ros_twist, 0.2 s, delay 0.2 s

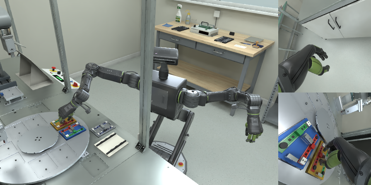R 533 -428 33, -7 -43 -90, 98 -22 3, 20, tips 15 22 124, 15 69 126, 6 43 74, -10 40 66, -22 40 59. L 78 594 66, -24 -1 -97, -85 -48 21, 25, tips 15 -27 124, 24 -67 125, 7 -67 126, -10 -40 66, -21 -39 59. Base. Camera 1237 575 939, -73 -46 -52, -54 84 2

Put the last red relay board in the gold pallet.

right_twist: {linear: {x: -0.078, y: 0.023, z: 0.119}, angular: {x: 0.00, y: 0.00, z: 0.00}}
right_gripper: {position: 0.018}
right_thumb: {thumb_x: 0.000, thumb_y: 0.000, thumb_z: 0.000}
right_index: {index_x: 0.000, index_y: 0.000, index_z: 0.000}
right_middle: {middle_x: 0.000, middle_y: 0.000, middle_z: 0.000}
right_ring: {ring_x: 0.000, ring_y: 0.000, ring_z: 0.000}
right_little: {little_x: 0.000, little_y: -0.005, little_z: 0.005}
left_twist: {linear: {x: 0.000, y: 0.000, z: 0.000}, angular: {x: 0.00, y: 0.00, z: 0.00}}
left_gripper: {position: 0.025}
left_thumb: {thumb_x: 0.000, thumb_y: 0.000, thumb_z: 0.000}
left_index: {index_x: 0.000, index_y: 0.000, index_z: 0.000}
left_middle: {middle_x: 0.000, middle_y: 0.000, middle_z: 0.000}
left_ring: {ring_x: 0.000, ring_y: 0.000, ring_z: 0.000}
left_little: {little_x: 0.000, little_y: 0.000, little_z: 0.000}
cmd_vel: {linear: {x: 0.000, y: 0.000}, angular: {z: 0.00}}
